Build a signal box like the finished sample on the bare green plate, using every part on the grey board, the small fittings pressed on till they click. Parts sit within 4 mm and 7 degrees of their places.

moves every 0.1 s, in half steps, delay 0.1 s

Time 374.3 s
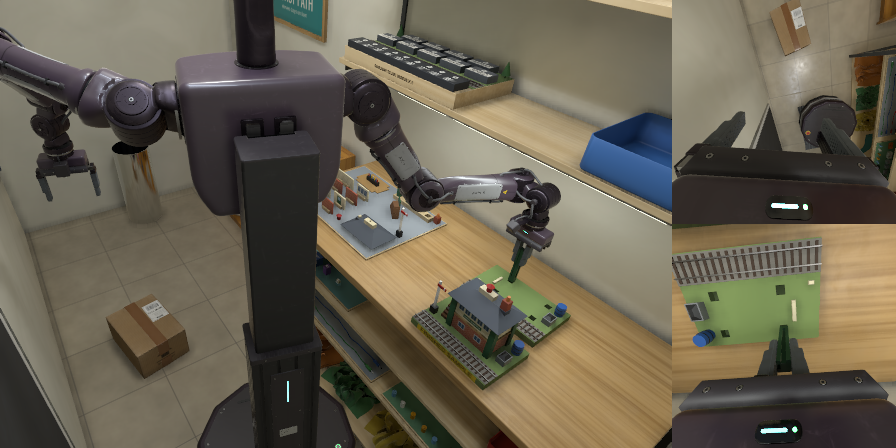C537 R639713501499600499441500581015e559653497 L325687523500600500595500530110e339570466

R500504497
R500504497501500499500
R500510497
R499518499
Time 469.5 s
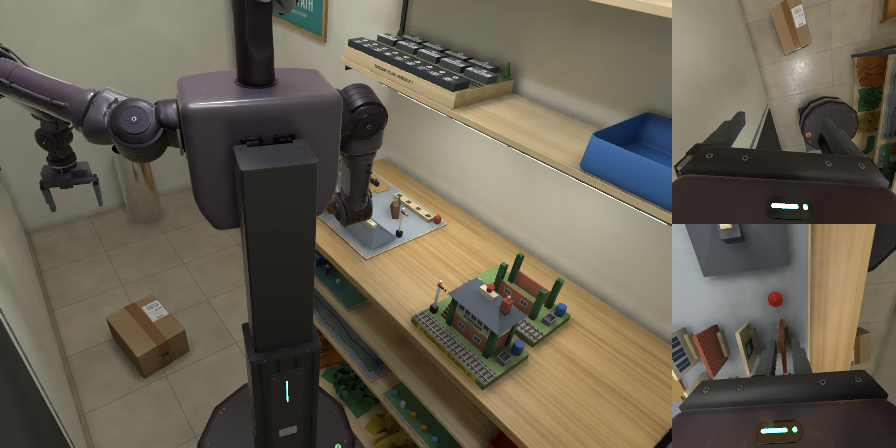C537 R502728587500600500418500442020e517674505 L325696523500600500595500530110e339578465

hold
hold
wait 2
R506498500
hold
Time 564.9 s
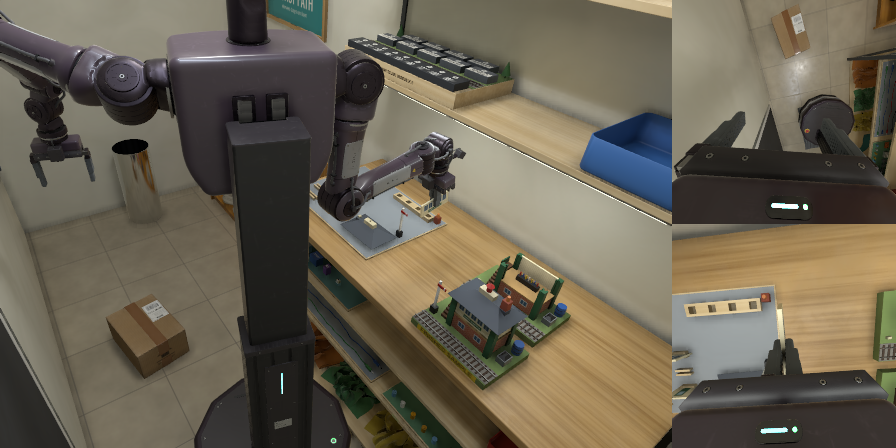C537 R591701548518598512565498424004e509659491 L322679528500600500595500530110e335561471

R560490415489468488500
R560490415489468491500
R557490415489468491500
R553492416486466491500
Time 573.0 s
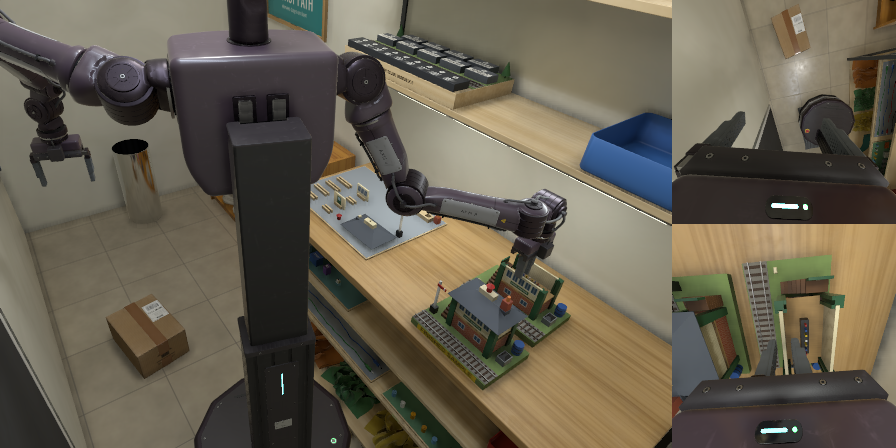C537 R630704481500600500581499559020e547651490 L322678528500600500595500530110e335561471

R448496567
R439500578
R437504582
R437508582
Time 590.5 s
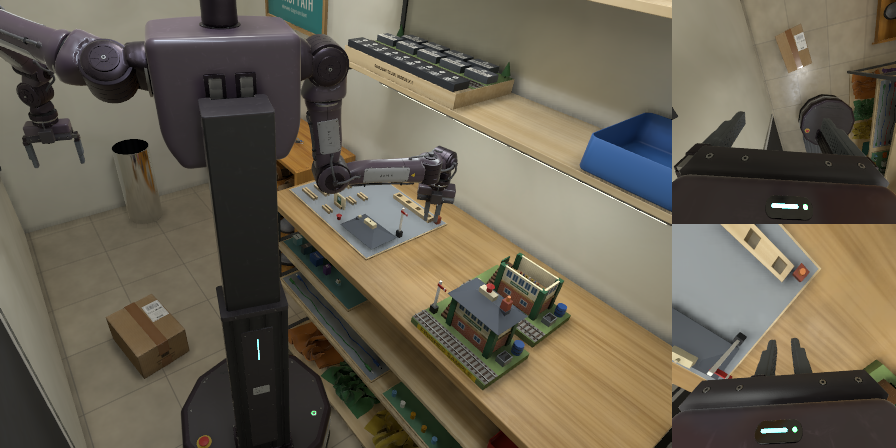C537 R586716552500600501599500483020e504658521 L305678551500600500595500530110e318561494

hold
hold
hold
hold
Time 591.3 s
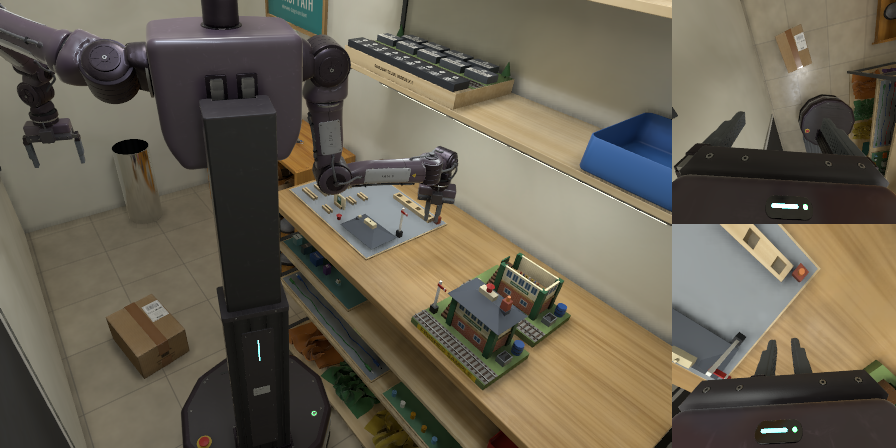C537 R584716553500600500599500485020e503658521 L305678552500600500595500530110e318561495

R452500530500484500500
R437502541500476500500
R426504549500470500500
R423506555500466500500
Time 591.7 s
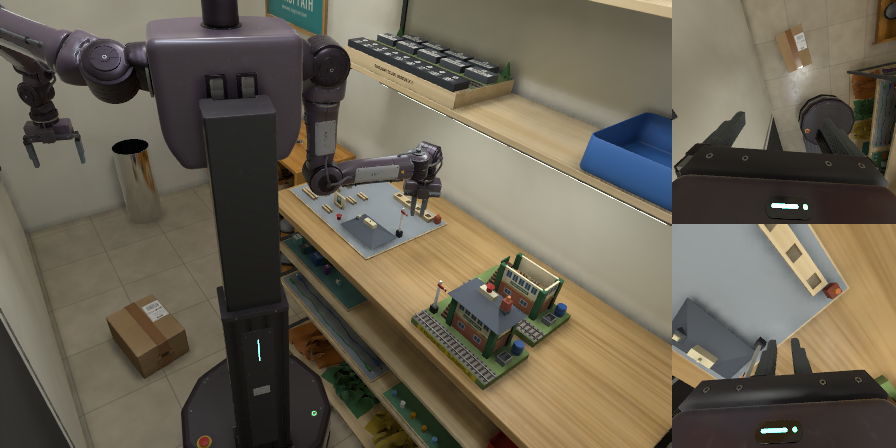C537 R568716564500600500600500505020e495659518 L304678552500600500595500530110e318561495

R421506559501466501500
R420506560501466501500
R420506560500466500500
R418506556500466500500
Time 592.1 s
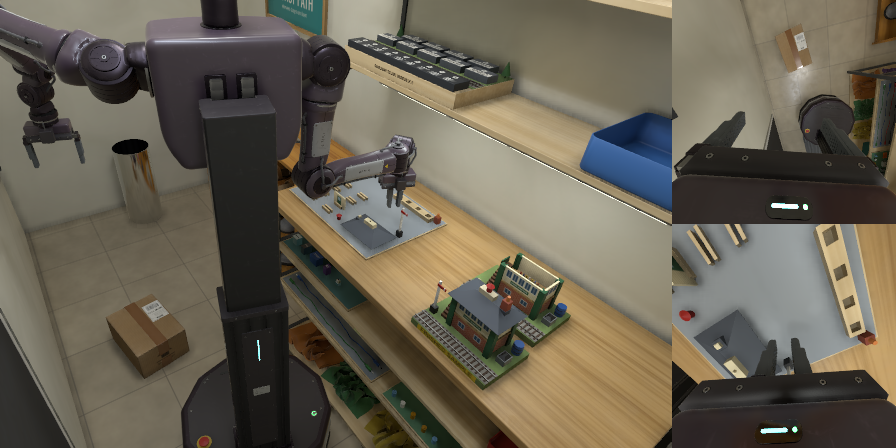C537 R550718578501600500595499531020e491659514 L304678552500600500595500530110e318561495

R416506553501468501500
R414506549501470501500
R412504546501470501500
R412504540499472501500
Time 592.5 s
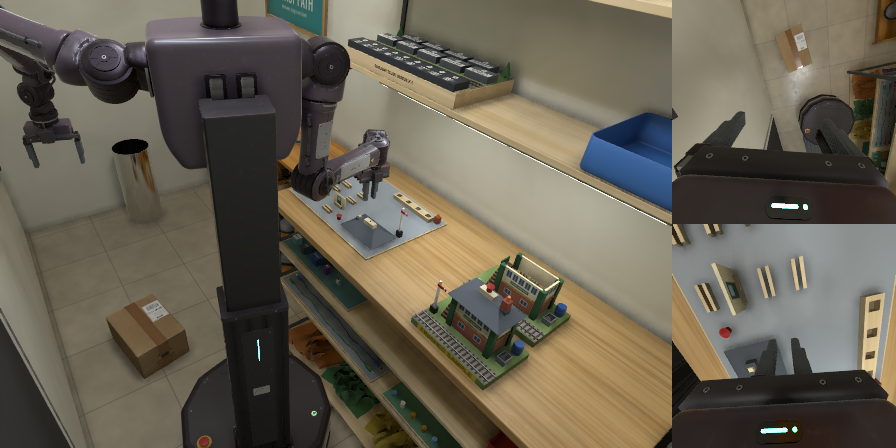C537 R533719587501600500587499550020e491658510 L304678552500600500595500530110e318561495

R419504533499482501500
R430504524501494501500
R447504516
R464502508
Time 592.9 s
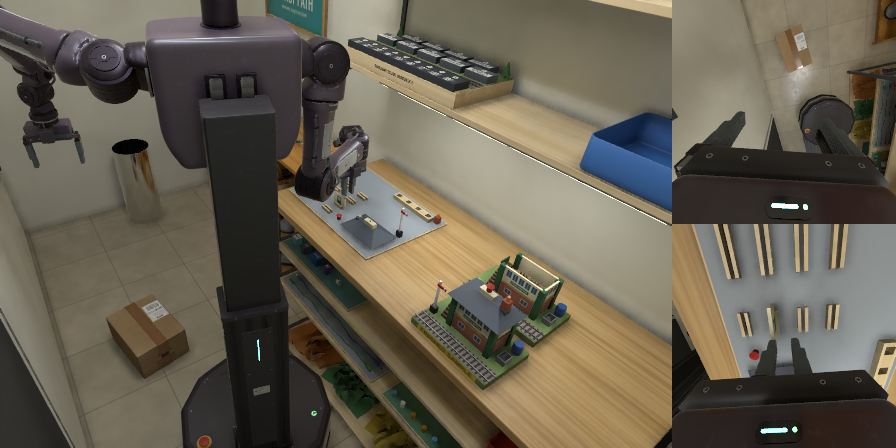C537 R517720593500600500582500557020e493658509 L304679552500600500595500530110e318561495

R480500505
R490500504
hold
R501500499
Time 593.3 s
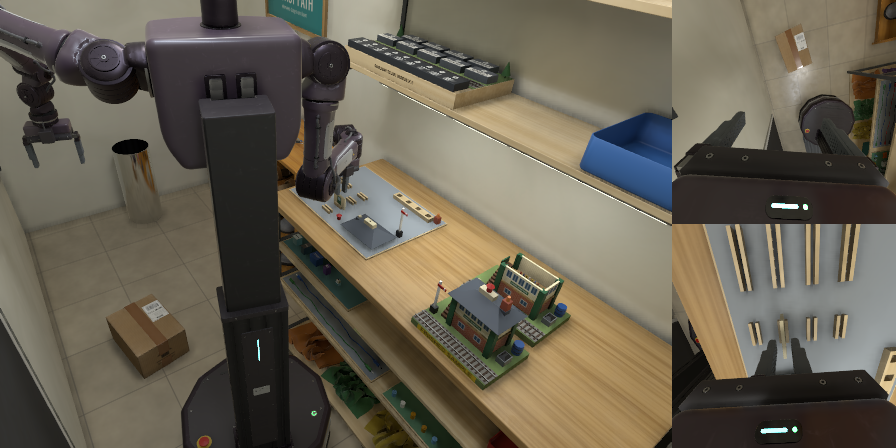C537 R513720594500600500582500557020e494658509 L304679552500600500595500530110e318561495

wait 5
R503500500
hold
hold
hold
R501512499500498500500
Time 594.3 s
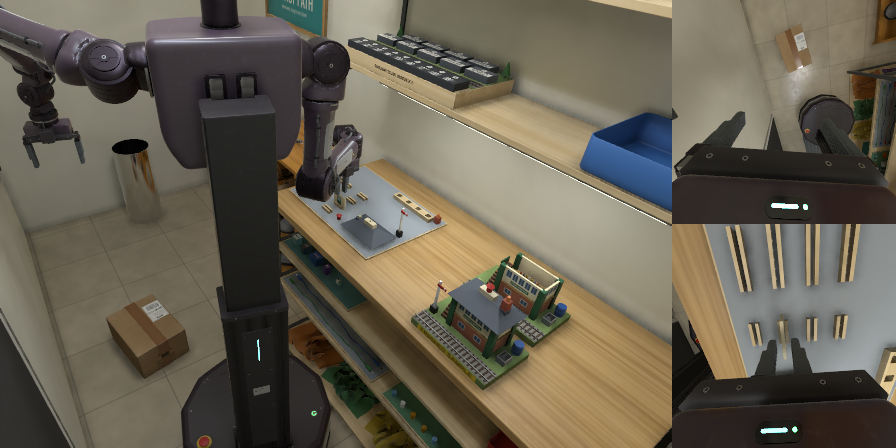C537 R514720594500600500582500557020e493658509 L304679552500600500595500530110e318561495

R501524499
R501532499
R501534499
R503526497
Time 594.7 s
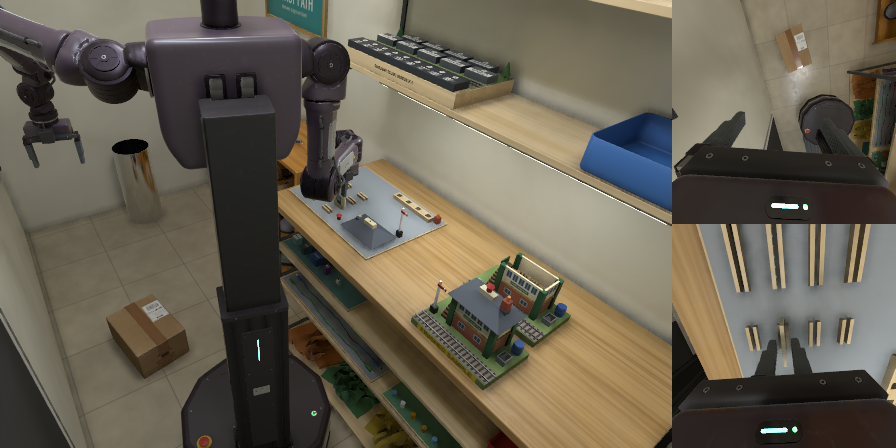C537 R513727594500600500582500558020e498658508 L304678552500600500595500530110e318561495

R501514499
R501506499500500500500
hold
hold
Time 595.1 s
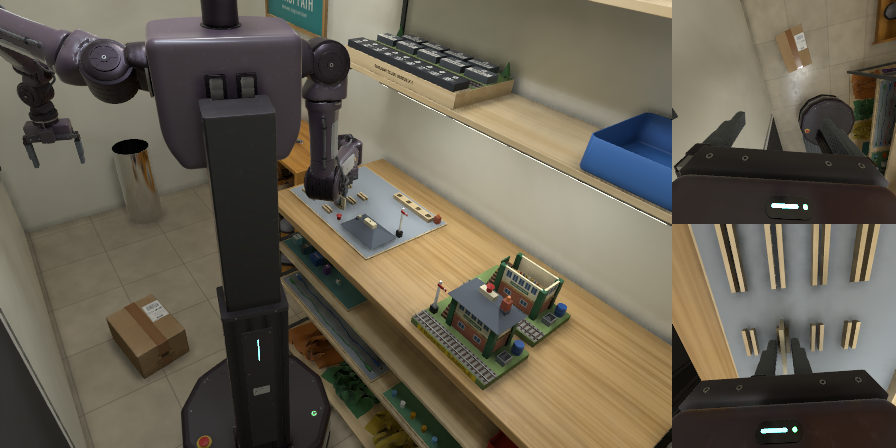C537 R513729594500600500582500558020e499658508 L304679552500600500595500530110e318561495

R501500499500500500480
hold
hold
hold
hold
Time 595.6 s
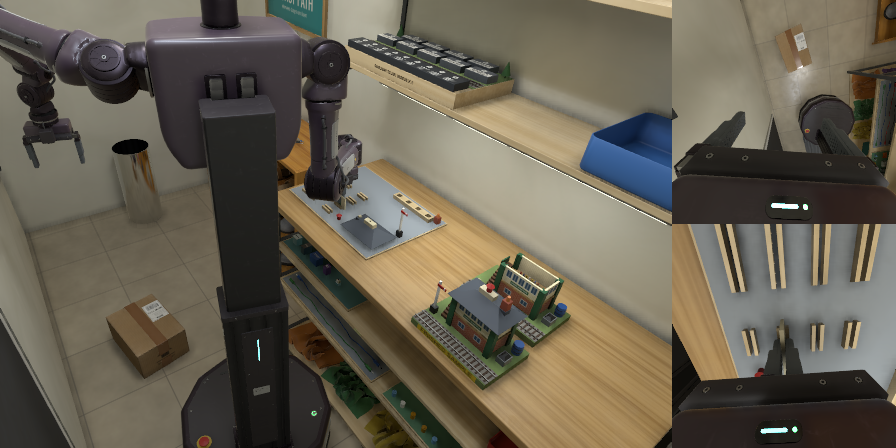C537 R513729594500600500582500558004e499658508 L304679552500600500595500530110e318561495

hold
R501496499
R504484499
R509470498
R527464491500506500500
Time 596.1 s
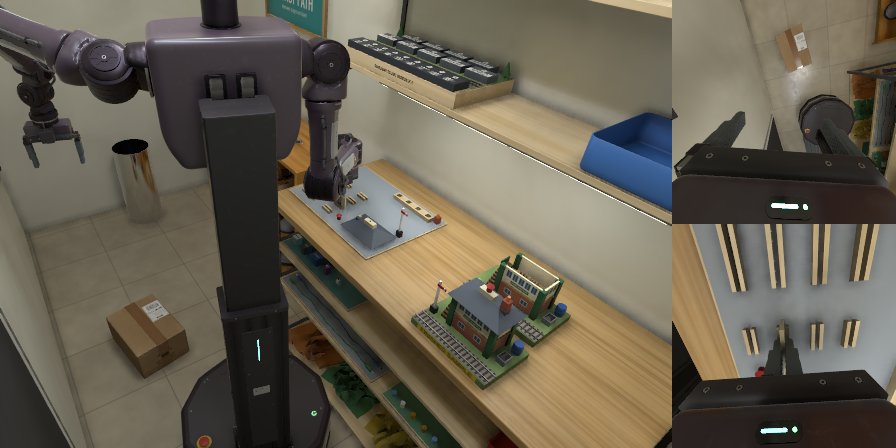C537 R514726594500600500582500558004e497658508 L304679552500600500595500530110e318561495

R550466484500512500500
R573474473500516500500
R591480463500520500500
R597482457500524500500
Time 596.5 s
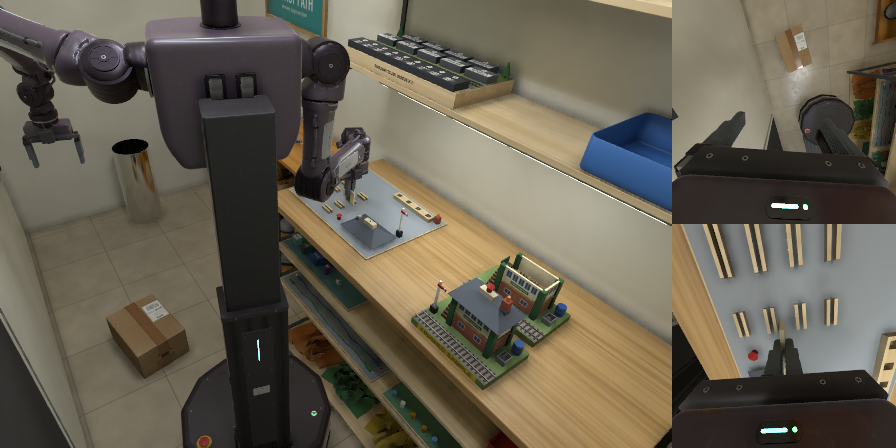C537 R526720590500600500587500549004e491658510 L304679552500600500595500530110e318561495

R595484453500524500500
R593482450500524500500
R593482447499524499500
R592482443499524499500
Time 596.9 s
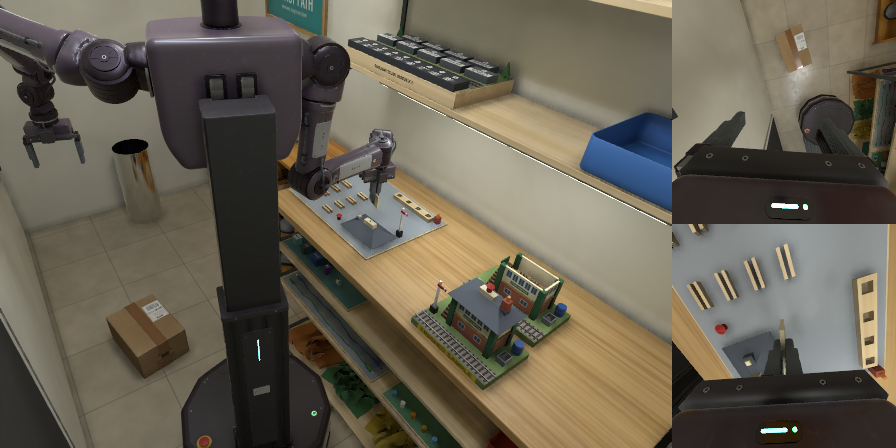C537 R547716579499600500595501532004e489658515 L304678552500600500595500530110e318561495

R590482442500524500500
R588482439500524500500
R588482436499524499500
R584484434499524499500
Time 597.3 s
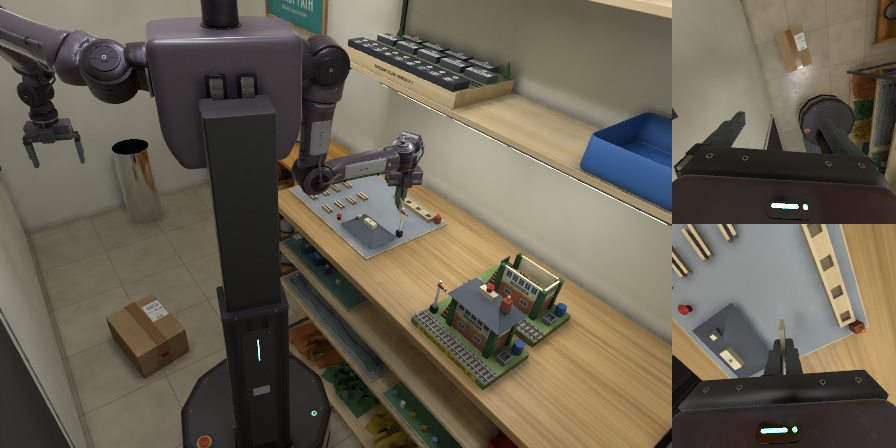C537 R566712566499600500599500514004e493659521 L304678552500600500595500530110e318561495

R581482431500526500500
R579482430500526500500
R578482428499526499500
R577482427499526499500
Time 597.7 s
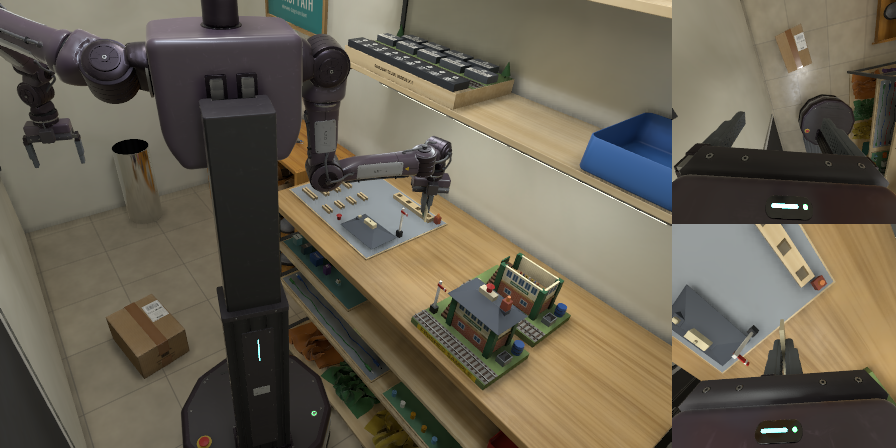C537 R584708552499600500600501494004e503658524 L304678552500600500595500530110e318561495

R576482423500526500500
R573482422500526500500
R571482421499528499500
R570482420499530499500
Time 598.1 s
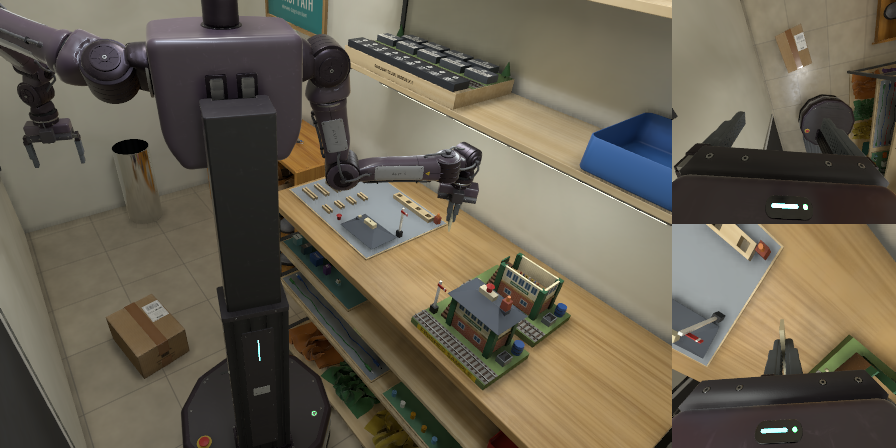C537 R600705535499600500597501474004e515656523 L305678552500600500595500530110e318561495

R569480418500530500500
R567480419500532500500
R564480419499534499500
R562482419499534499500
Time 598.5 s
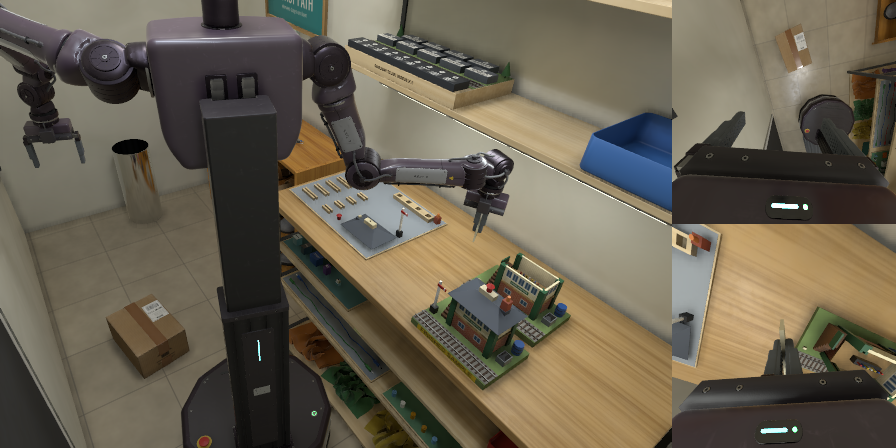C537 R617700515499600500586501449004e529651517 L305678552500600500595500530110e318561495

R556482422499536499500
R550484430499536499500
R542488440499534499500
R529496455500528500500
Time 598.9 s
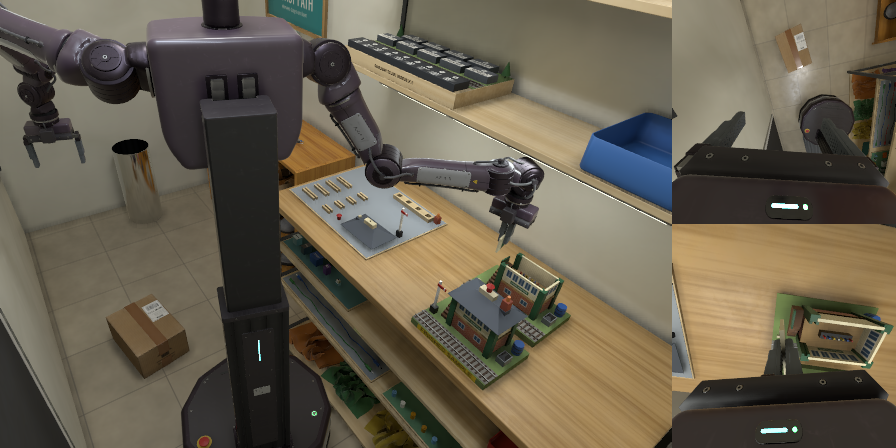C537 R628697501500600500571500430004e540644511 L305678552500600500595500530110e318561495

R518502470500522500500
R511502482499514499500
R506500489499508499500
R502500493
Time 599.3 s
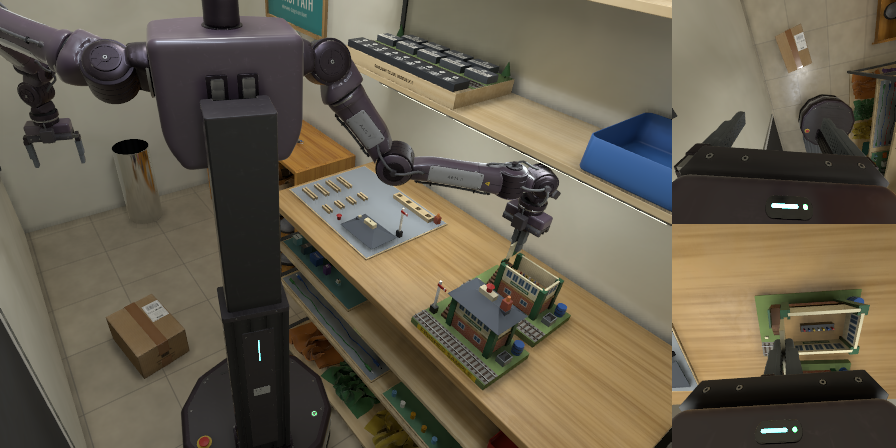C537 R632697496500600500560500420004e543642509 L305678552500600500595500530110e318561495

hold
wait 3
R499500499
R497500497
hold
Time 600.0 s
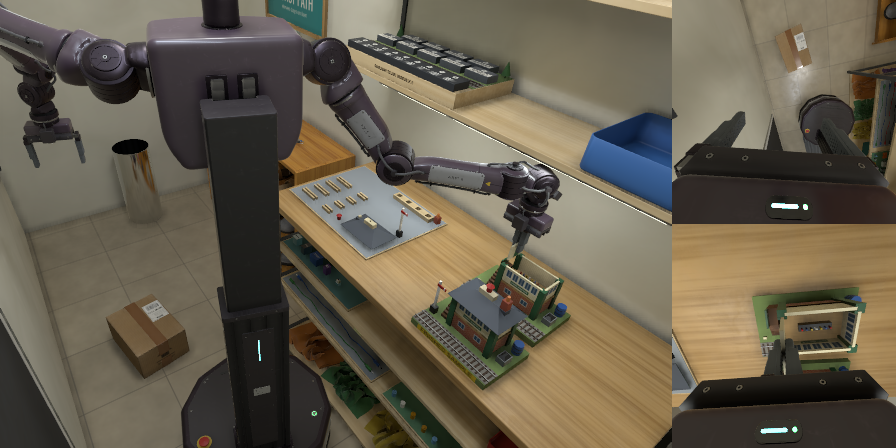C537 R632697495500600500560500420004e543642508 L305678552500600500595500530110e318561495

hold
hold
R499502499
R499506499500502500500
R500508497
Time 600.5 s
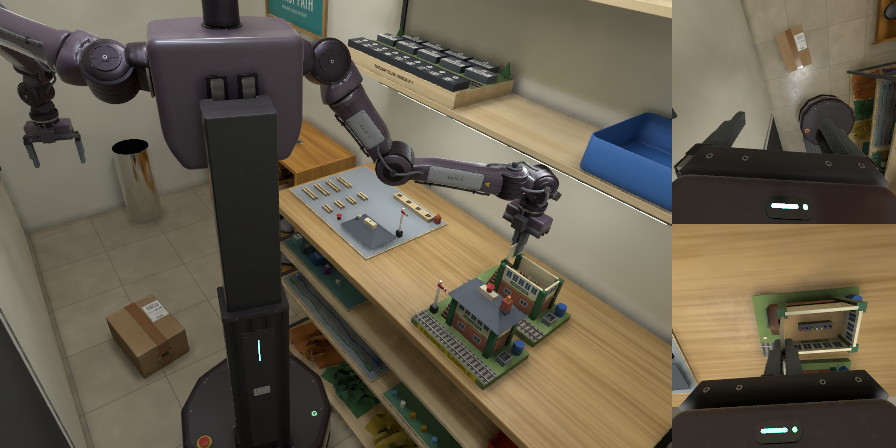C537 R631698495500600500559500419004e542642508 L305678552500600500595500530110e318561495

R500506497501502499500
R500502497
hold
hold
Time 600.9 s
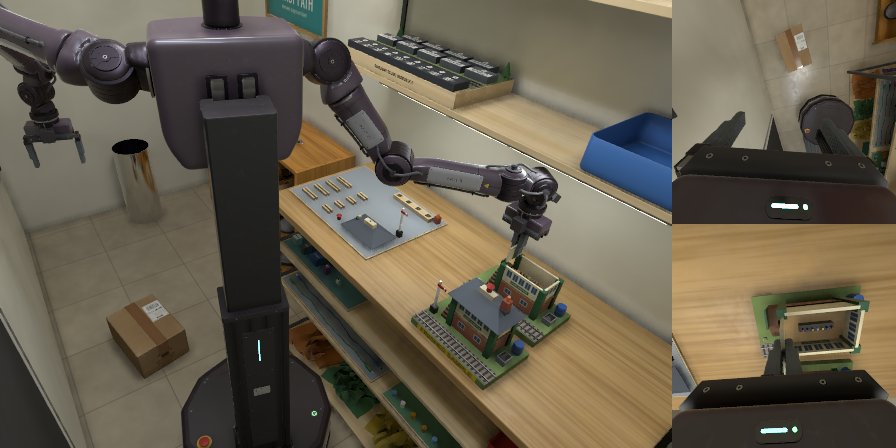C537 R631699495501600500558500419004e542642509 L305678552500600500595500530110e318561495

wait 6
R500502497
R500506497
R500506497
R500504497
R500504497
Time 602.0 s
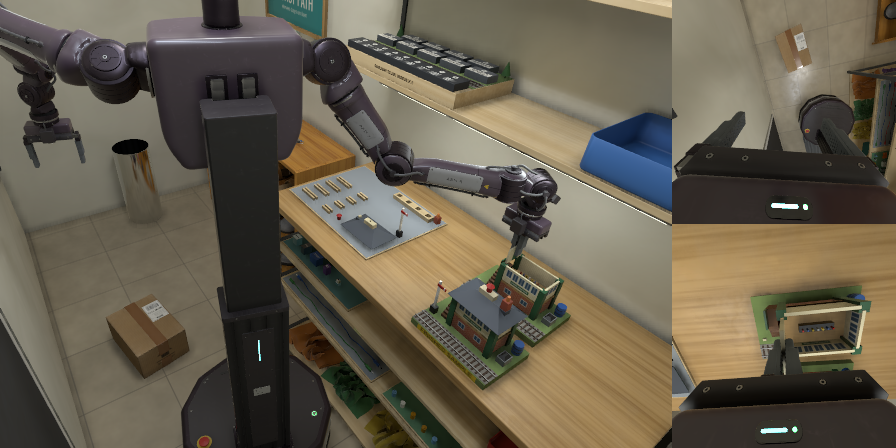C537 R631700495501600500558500419004e542642508 L305678552500600500595500530110e318561495

R499504499
R500506500
R499510499
R500506497
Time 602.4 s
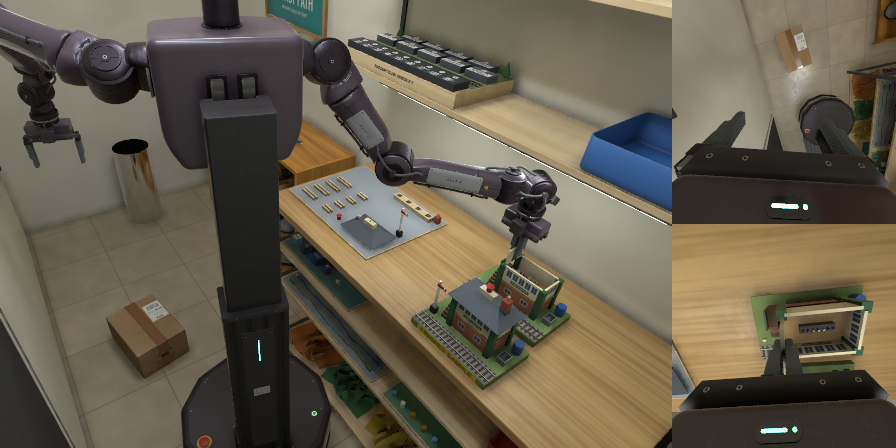C537 R631702495501600500558500419004e542642508 L305678552500600500595500530110e318561495

hold
hold
R500512497
R500528497
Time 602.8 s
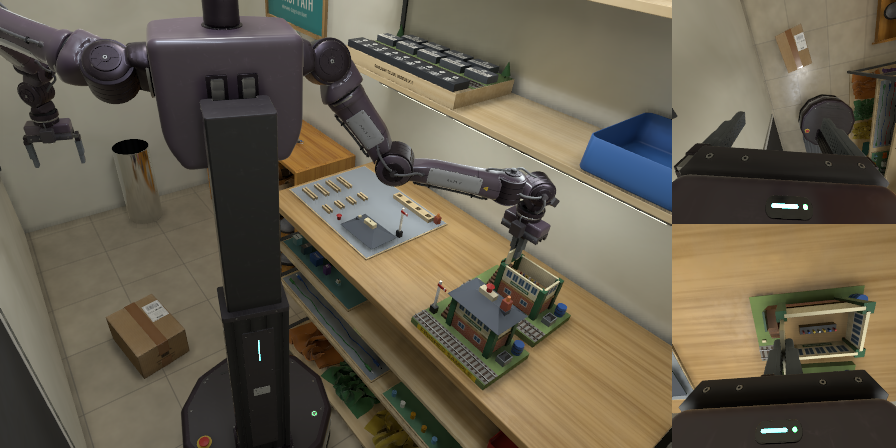C537 R631702495501600500558500419004e543642508 L305678552500600500595500530110e318561495

R499538499
R500540500
R500532497
R500518497
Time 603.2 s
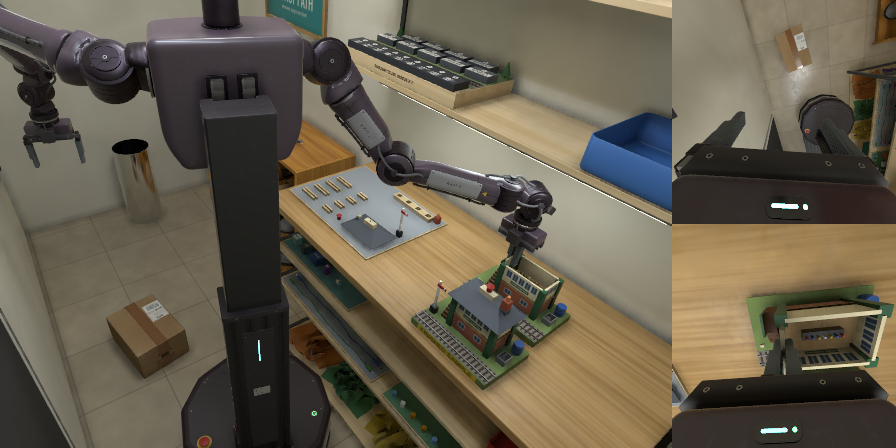C537 R631711495500600500558500419004e543641507 L305678552500600500595500530110e318561495

hold
hold
R500502497500500500523
hold
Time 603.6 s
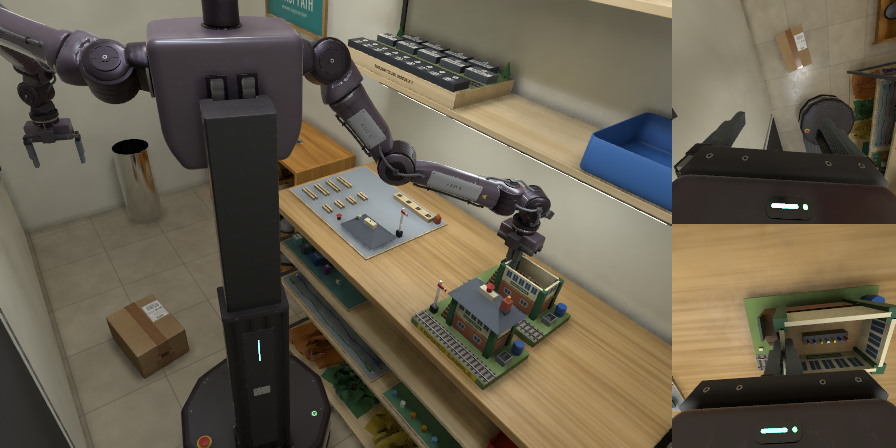C537 R631712495501600500558500419004e544641507 L305678552500600500595500530110e318561495

hold
hold
hold
hold
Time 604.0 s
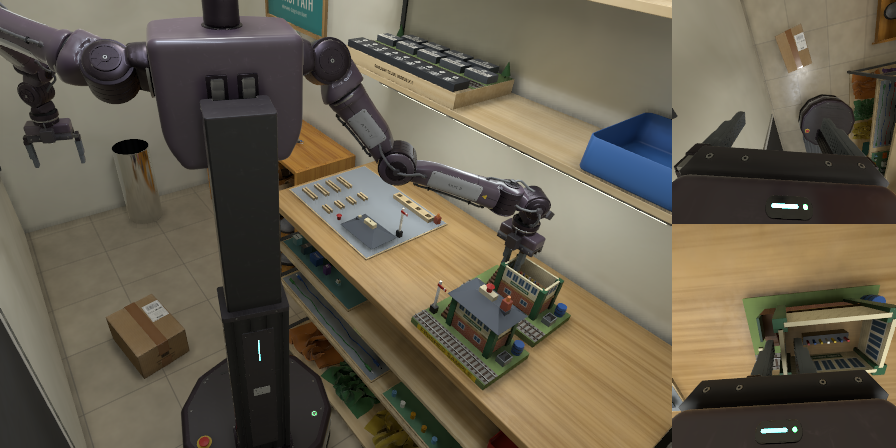C537 R631713495500600500558500419027e544641507 L305678552500600500595500530110e318561495

R500496500
R499480499
R499466499
R495462507
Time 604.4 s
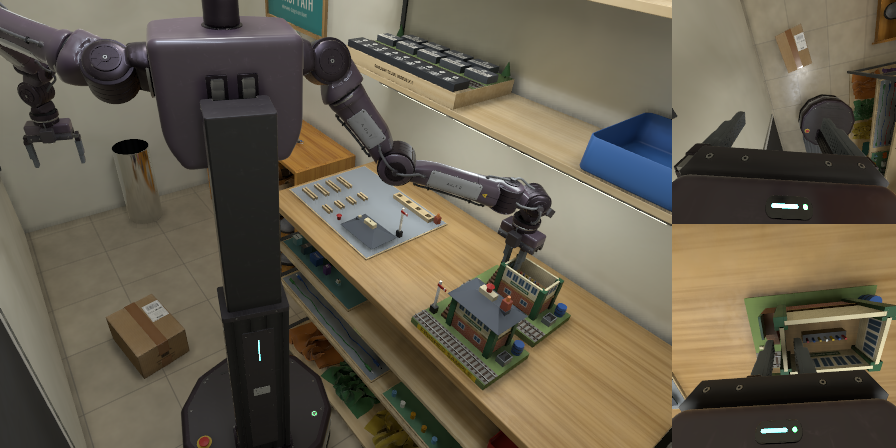C537 R631708495501600500558500419027e543642508 L305678552500600500595500530110e318561495

R489466518
R477476540501500499500
R466486564503498497500
R455494582504498496500
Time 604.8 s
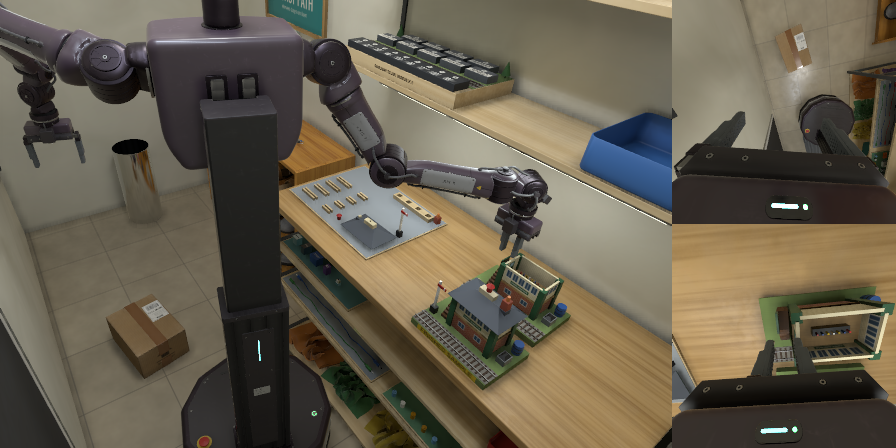C537 R625703506502600501559500419027e536647512 L305678552500600500595500530110e318561495

R452496587505500493500
R457498580505500493500
R465498568504500496500
R475498547504500499500
